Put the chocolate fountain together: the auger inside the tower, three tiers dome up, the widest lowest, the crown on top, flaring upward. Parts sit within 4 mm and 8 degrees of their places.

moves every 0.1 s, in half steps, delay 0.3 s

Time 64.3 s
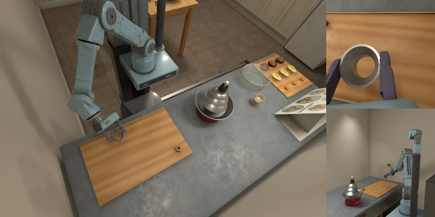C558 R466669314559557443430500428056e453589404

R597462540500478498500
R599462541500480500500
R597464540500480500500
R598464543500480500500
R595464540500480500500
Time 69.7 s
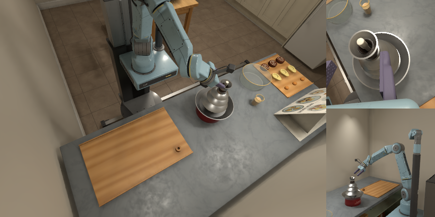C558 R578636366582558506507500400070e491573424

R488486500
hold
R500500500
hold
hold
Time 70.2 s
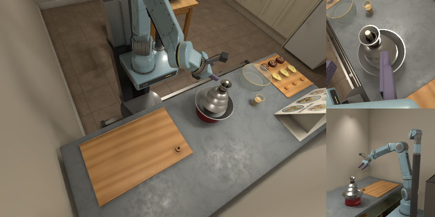C558 R566623366582557506507500400070e488570431

hold
hold
hold
hold
hold
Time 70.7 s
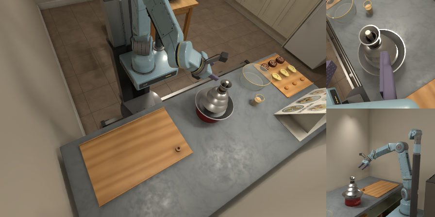C558 R566623366582557506507500400070e488570431

hold
hold
hold
hold
hold
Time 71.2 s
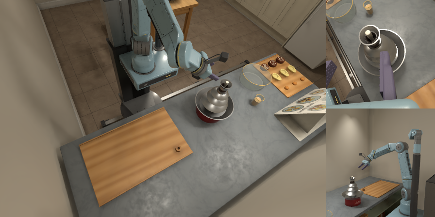C558 R566623366582557506507500400070e488570431

done
